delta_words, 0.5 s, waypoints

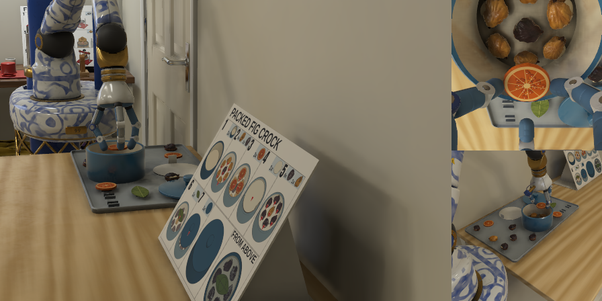R -251 442 1741, 8 97 -25, 97 -13 -21, 53, tips 0 -35 147, 31 18 147, -29 16 146. Base. Camera 1341, 0 25 97, 100 -1 0

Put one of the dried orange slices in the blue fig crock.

R down 39 near 2 tipaway 0 close 3t500502500i498498499m500500500 B500500500
